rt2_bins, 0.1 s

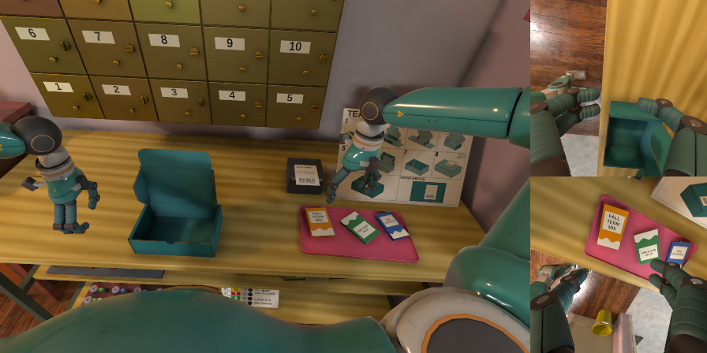R 483 -333 186, 0 1 -100, 35 -94 -1, 89, tips 0 -54 146, 12 52 146, -12 51 147. L 461 309 131, 0 0 -100, 100 0 0, 46, tips 0 32 130, 12 -31 130, -12 -31 130. Base. Camera 19 -77 651, 75 -7 -66, -6 -100 4

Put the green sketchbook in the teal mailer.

0 131 112 112 128 129 138 93 128 129 128 128 127 128 128 127 128 128 128 128 128 128 128 162 128 128 128 128 128 128 128 128 128 128 128 128
